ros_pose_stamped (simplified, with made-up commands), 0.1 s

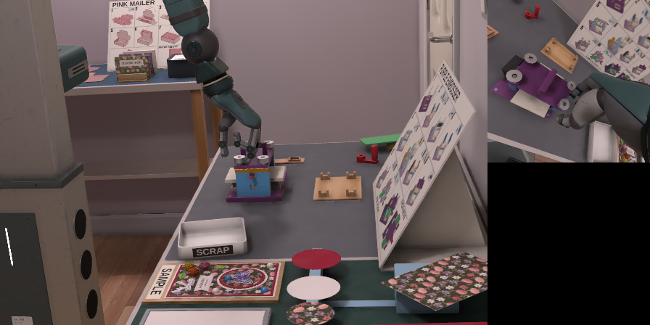R 27 -443 104, 3 28 -96, -11 -95 -28, 19, tips 15 24 124, 15 74 126, 6 44 74. Base. Camera -1553 -800 591, 93 20 -30, 19 -98 -8
pose: {position: {x: 0.0268, y: -0.4427, z: 0.1044}, orientation: {x: -0.988, y: 0.054, z: -0.008, w: 0.142}}
gripper: {position: 0.0192}
thumb: {thumb_x: 0.0152, thumb_y: 0.0244, thumb_z: 0.1244}
index: {index_x: 0.0149, index_y: 0.0735, index_z: 0.1261}
middle: {middle_x: 0.0061, middle_y: 0.0436, middle_z: 0.0739}
base: {forward: 0.0000, left: 0.0000, turn_left: 0.000}

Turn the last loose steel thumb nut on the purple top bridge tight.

pose: {position: {x: 0.0173, y: -0.4301, z: 0.1042}, orientation: {x: -0.988, y: 0.065, z: -0.009, w: 0.142}}
gripper: {position: 0.0179}
thumb: {thumb_x: 0.0145, thumb_y: 0.0239, thumb_z: 0.1245}
index: {index_x: 0.0152, index_y: 0.0714, index_z: 0.1258}
middle: {middle_x: 0.0062, middle_y: 0.0437, middle_z: 0.0731}
